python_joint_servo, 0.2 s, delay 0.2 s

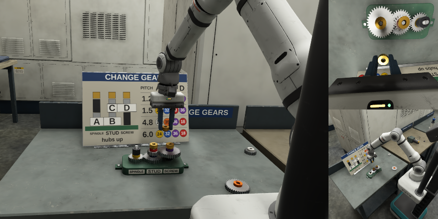R joints -20 38 96 0 46 -163, 592 197 977, 0 -1 -100, -7 100 -1, 26. Torso joints 572. Base. Camera -316 355 1306, 95 -16 -28, -15 -99 6
arm.servo_j([-0.356, 0.668, 1.680, -0.005, 0.799, -2.850])
arm.gripper.move(0.026)
torso.move(0.572)
base.move(0.000, 0.000, 0.000)

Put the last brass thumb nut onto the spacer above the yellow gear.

arm.servo_j([-0.538, 0.629, 1.759, 0.004, 0.762, -2.906])
arm.gripper.move(0.017)
